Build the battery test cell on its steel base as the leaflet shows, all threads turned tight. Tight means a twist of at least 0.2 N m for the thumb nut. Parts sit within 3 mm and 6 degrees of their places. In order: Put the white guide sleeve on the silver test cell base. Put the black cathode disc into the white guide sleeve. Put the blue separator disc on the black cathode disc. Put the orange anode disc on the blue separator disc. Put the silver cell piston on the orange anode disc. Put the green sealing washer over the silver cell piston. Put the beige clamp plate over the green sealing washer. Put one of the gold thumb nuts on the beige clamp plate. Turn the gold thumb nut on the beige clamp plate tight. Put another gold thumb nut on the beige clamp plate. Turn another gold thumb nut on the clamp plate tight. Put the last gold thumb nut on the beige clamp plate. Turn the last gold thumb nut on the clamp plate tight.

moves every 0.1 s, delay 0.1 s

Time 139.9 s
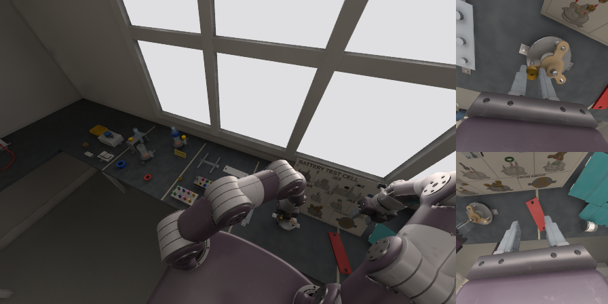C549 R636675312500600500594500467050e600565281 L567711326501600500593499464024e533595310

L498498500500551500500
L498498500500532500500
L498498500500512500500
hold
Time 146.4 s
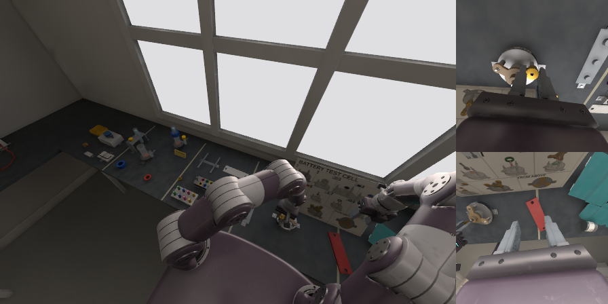C549 R636675312500600500594500467050e600565281 L568711326501600500420501561025e533594311

L498499499500554500500
L498499499500554500500
L498499499500554500500
L498498499500555500500
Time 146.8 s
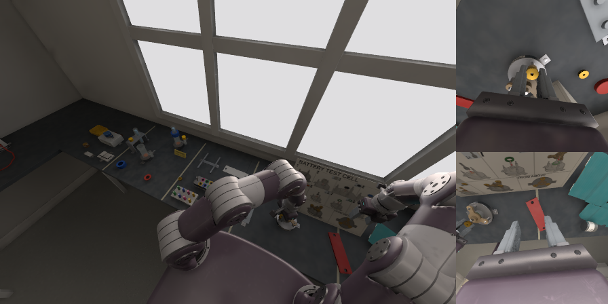C549 R636675312500600500594500467050e600565281 L568711326501600500487500599025e533595310

L498498500500554500500
L498498500500554500500
L498498500500554500500
L498498500500554500500
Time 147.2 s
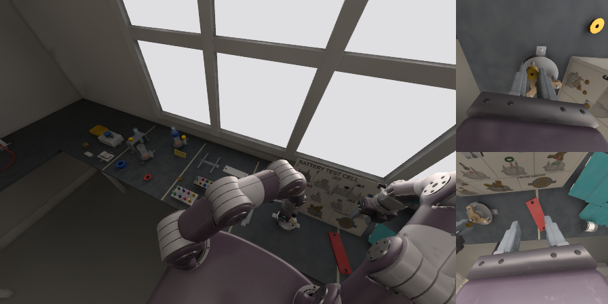C549 R636675312500600500594500467050e600565281 L567711326501600500561500579025e533595311

L498498500500554500500
L498498500500555500500
L498498500500554500500
L498498500500554500500
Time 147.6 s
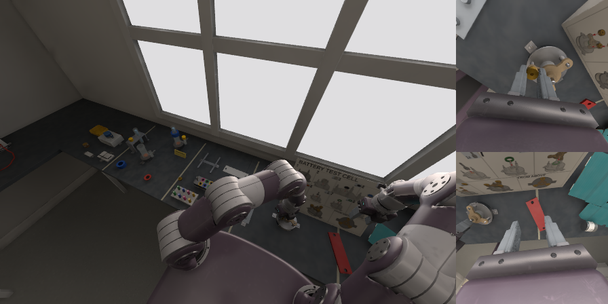C549 R636675312500600500594500467050e600565281 L567711326501600500599499512025e533595310

L498498500500554500500
L498498500500554500500
L498498500500550500500
L498498500500533500500
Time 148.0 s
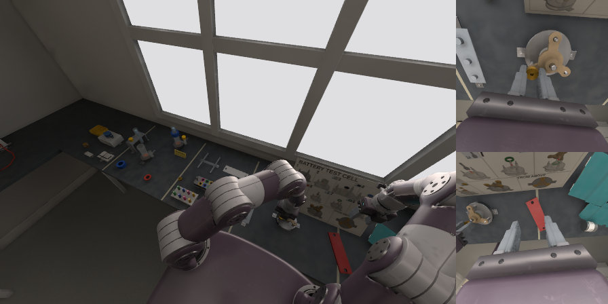C549 R636675312500600500594500467050e600565281 L567711326500600500579500438025e533595310

hold
hold
hold
L498498500500500500510
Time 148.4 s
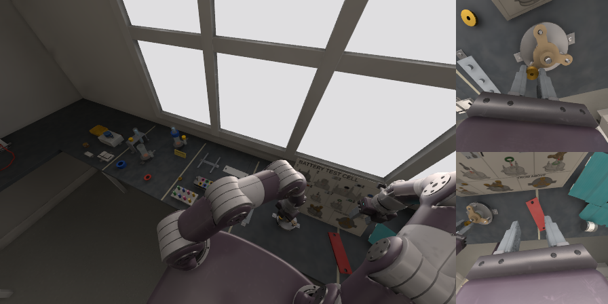C549 R636675312500600500594500467050e600565281 L567711326500600500558500418025e533595310

L498498500500500500504
hold
hold
L500497499500495500500
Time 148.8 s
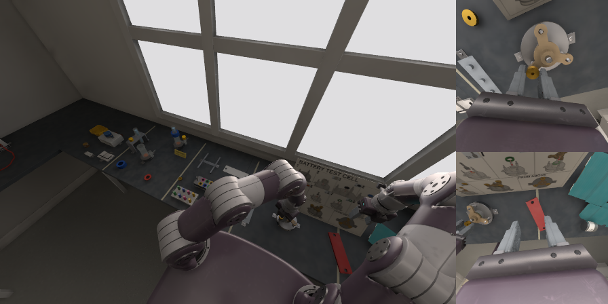C549 R636675312500600500594500467050e601565281 L567711326500600500557500418029e534594310

L500494499500488500500
L499493500500476500504
L498495500500462500500
L498498500500453500500
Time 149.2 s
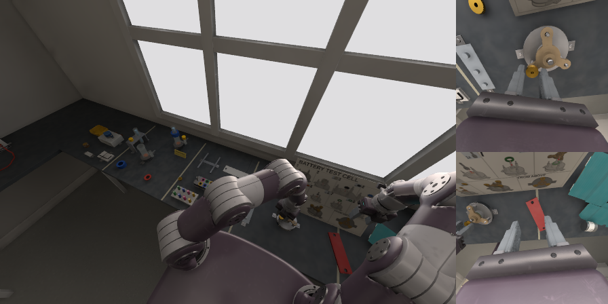C549 R636675312500600500594500467050e601565281 L567709326500600500576500435033e533593310

L499499500500451500500
L499499499501450500500
L499499499501450500500
L499499499500450500500
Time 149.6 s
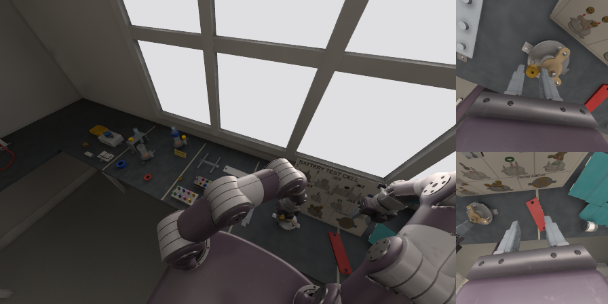C549 R636675312500600500594500467050e601565281 L567709326500600500600500502033e533593310

L499499500500450500500
L498499500500449500500
L498499500500450500500
L499499499501450500500
